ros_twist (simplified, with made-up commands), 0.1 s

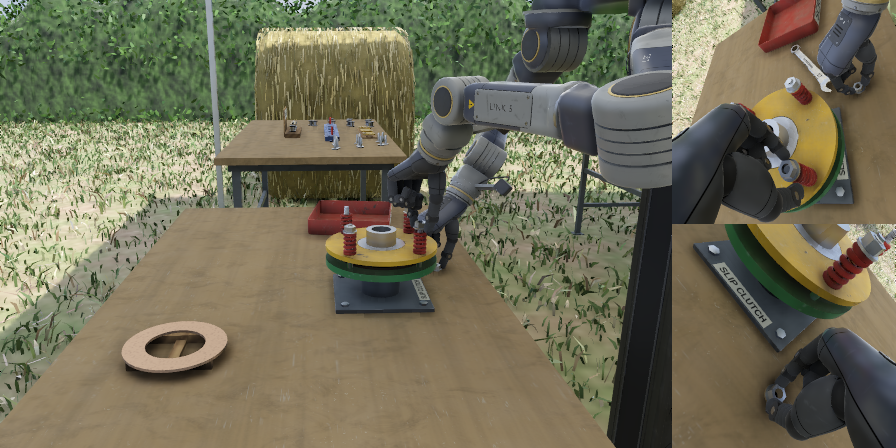R 318 -116 15, 0 0 -100, 94 35 0, 4, tips 17 34 124, 17 61 126, 7 45 62, -10 43 56, -22 42 51. L 384 63 154, 0 1 -100, -40 92 1, 15, tips 15 -26 124, 15 -68 126, 7 -44 74, -10 -41 66, -21 -39 59. Base. Camera 551 992 424, -2 -96 -28, -100 3 -1

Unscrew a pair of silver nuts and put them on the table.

right_twist: {linear: {x: 0.000, y: 0.000, z: 0.000}, angular: {x: 0.00, y: 0.00, z: 0.00}}
right_gripper: {position: 0.000}
right_thumb: {thumb_x: 0.000, thumb_y: 0.000, thumb_z: 0.000}
right_index: {index_x: 0.000, index_y: 0.000, index_z: 0.000}
right_middle: {middle_x: 0.000, middle_y: 0.000, middle_z: 0.000}
right_ring: {ring_x: 0.000, ring_y: 0.000, ring_z: 0.000}
right_little: {little_x: 0.000, little_y: 0.000, little_z: 0.000}
left_twist: {linear: {x: 0.000, y: 0.002, z: 0.004}, angular: {x: -0.01, y: 0.01, z: -1.60}}
left_gripper: {position: 0.015}
left_thumb: {thumb_x: 0.000, thumb_y: 0.000, thumb_z: 0.000}
left_index: {index_x: 0.000, index_y: 0.000, index_z: 0.000}
left_middle: {middle_x: 0.000, middle_y: 0.000, middle_z: 0.000}
left_ring: {ring_x: 0.000, ring_y: 0.000, ring_z: 0.000}
left_little: {little_x: 0.000, little_y: 0.000, little_z: 0.000}
cmd_vel: {linear: {x: 0.000, y: 0.000}, angular: {z: 0.00}}
